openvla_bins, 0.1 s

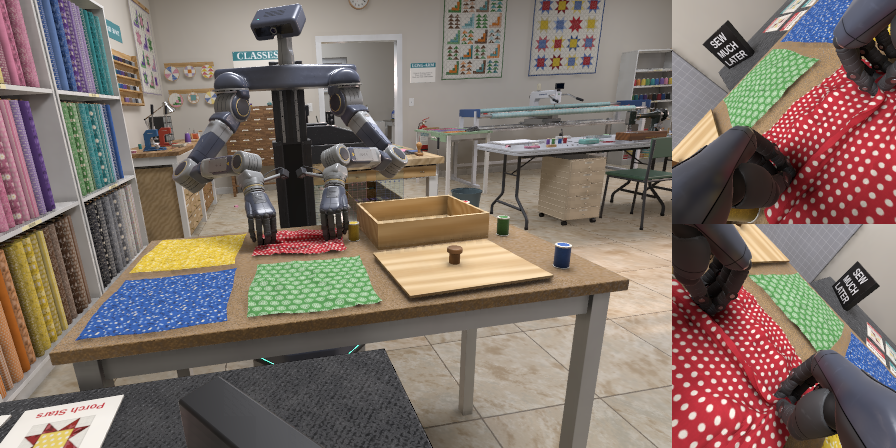R -188 45 1116, 6 96 26, 41 22 -88, 0, tips 14 49 120, 20 56 126, 4 56 125, -12 49 122, -27 52 109. L -18 32 1128, 5 96 27, 10 -27 96, 0, tips 15 -54 120, 21 -58 126, 4 -45 124, -13 -48 122, -28 -50 109. Base. Camera 360, -5 -96 -28

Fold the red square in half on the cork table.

128 128 128 128 128 128 0 128 128 128 128 128 128 128 128 128 128 128 128 128 128 128 127 123 127 128 128 128 13 127 144 131 128 117 130 128 120 129 127 118 130 128 119 128 128 128 128
